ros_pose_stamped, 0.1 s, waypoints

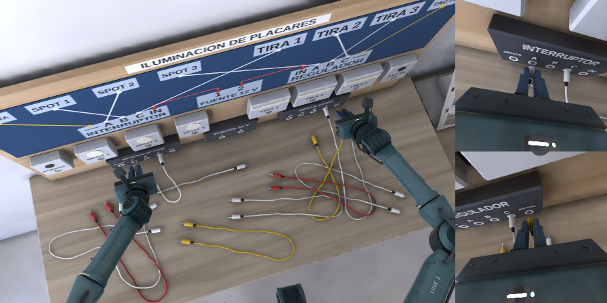R 679 -412 66, 69 1 -72, 2 -100 0, 11. L 676 248 67, 71 1 -70, 1 -100 0, 10. Base. Camera 334 63 1269, 26 -8 -96, -27 -96 0
right_pose: {position: {x: 0.6793, y: -0.4123, z: 0.0665}, orientation: {x: -0.927, y: -0.007, z: -0.374, w: 0.003}}
right_gripper: {position: 0.0108}
left_pose: {position: {x: 0.6761, y: 0.2478, z: 0.0668}, orientation: {x: -0.922, y: -0.003, z: -0.386, w: 0.004}}
left_gripper: {position: 0.0105}
base: {forward: 0.0000, left: 0.0000, turn_left: 0.000}

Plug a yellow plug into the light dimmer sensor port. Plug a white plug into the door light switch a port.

right_pose: {position: {x: 0.6963, y: -0.4114, z: 0.0662}, orientation: {x: -0.927, y: -0.007, z: -0.374, w: 0.002}}
right_gripper: {position: 0.0000}
left_pose: {position: {x: 0.6916, y: 0.2476, z: 0.0667}, orientation: {x: -0.921, y: -0.003, z: -0.390, w: 0.002}}
left_gripper: {position: 0.0000}
